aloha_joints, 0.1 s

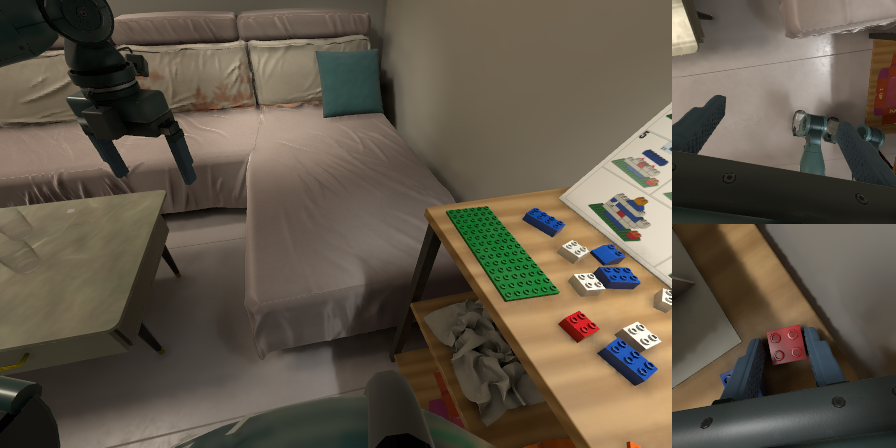R joints 99 86 -118 36 -47 61 -60, 369 -779 20, 51 0 -86, -1 -100 0, 41. L joints 119 64 -107 96 103 -98 31, 452 362 158, 0 0 -100, 0 -100 0, 110. Torso joints 258. Base. Head 9 43. Camera 111 13 411, 72 12 -68, 16 -99 0
[2.072, 1.113, -1.869, 1.672, 1.802, -1.703, 0.542, 1.00, 1.730, 1.494, -2.066, 0.635, -0.828, 1.073, -1.039, 0.37, 0.258, 0.000, 0.000, 0.000, 0.161, 0.751]

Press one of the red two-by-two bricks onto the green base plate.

[2.072, 1.113, -1.869, 1.672, 1.802, -1.703, 0.542, 1.00, 1.728, 1.494, -2.066, 0.635, -0.828, 1.072, -1.039, 0.37, 0.258, 0.000, 0.000, 0.000, 0.161, 0.751]
